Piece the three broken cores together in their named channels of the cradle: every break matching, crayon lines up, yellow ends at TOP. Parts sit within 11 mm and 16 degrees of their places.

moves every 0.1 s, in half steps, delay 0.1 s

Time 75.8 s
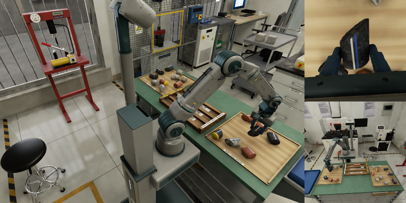C538 R649701437500600500435500576049e580588428

R421498614500450500500
R422498612500452500500
R422500612500452500500
R421500614499450502500
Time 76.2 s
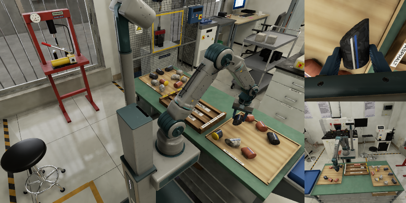C538 R632701462501600500412501547049e571583435

R421498614499450502500
R422498612502452501500
R422498612502450501500
R424498614500450500500
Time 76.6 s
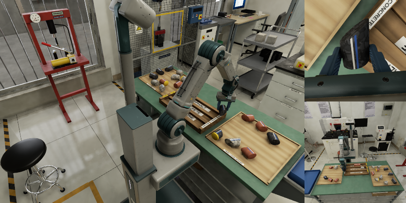C538 R614701486500600500401500511049e564582443

R422498615500452500500
R421500614500452500500
R422498610500452500500
R423498608500452500500
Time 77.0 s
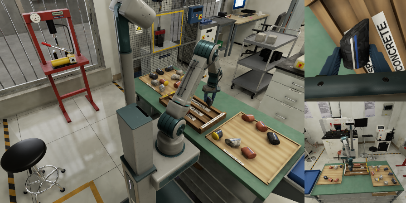C538 R597701512500600499404500474049e560585453

R433498600502456501500
R443498582502464501500
R459498560500474500500
R473498538500484500500
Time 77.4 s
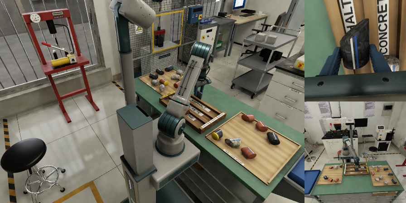C538 R583701532500600500416500446049e558590463

R486498520500492500500
hold
R500498500
hold
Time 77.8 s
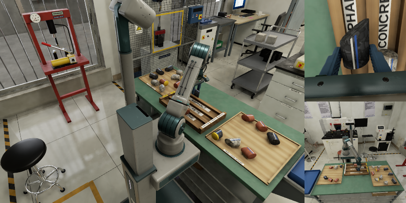C538 R580701536500600499419500441049e557592466

hold
R497506497500498500500e493500502
R494516498503498500500
R494528498
R497536500500500500500
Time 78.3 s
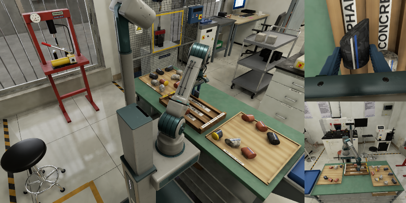C538 R580703535500600500420500441049e557593466

R500542500
R500540500
R501536498
R500528500
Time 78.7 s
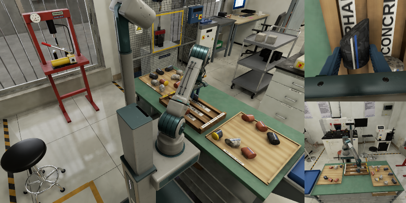C538 R580712535500600500420500441049e558596470

R500520500
R500510500
R501504498
hold
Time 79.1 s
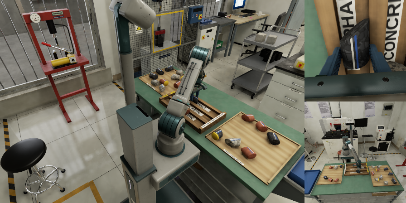C538 R580717535500600500420500441049e559599472

hold
hold
R500500500500500500511
hold
hold
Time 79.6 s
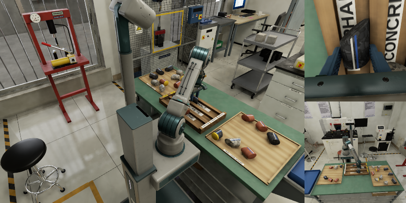C538 R580717535500600500420500441050e560599472

hold
R498494499
R498482499
R503466497
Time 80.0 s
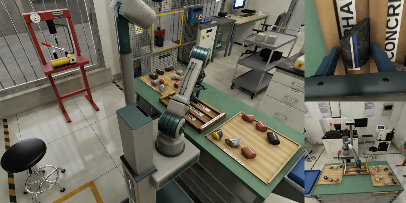C538 R580716535500600500420500441060e559599472

R507452495
R520452483500504500500
R539464467500508500500
R564480450500512500508
